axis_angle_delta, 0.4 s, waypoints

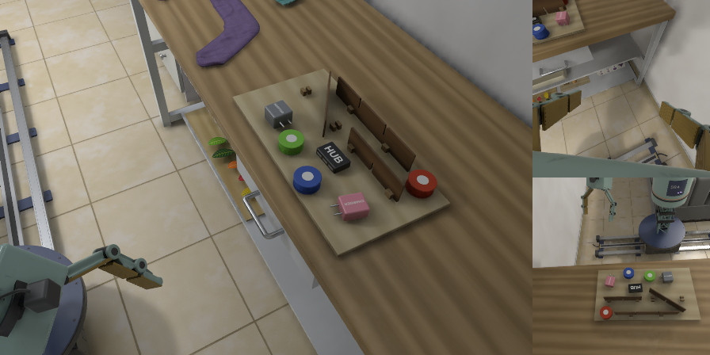R 427 -539 162, 50 -20 -84, -50 -86 -9, 176. Base. Camera 496 -766 755, 30 55 -78, 88 -47 0

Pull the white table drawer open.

base: 0.0 1.0 0.0
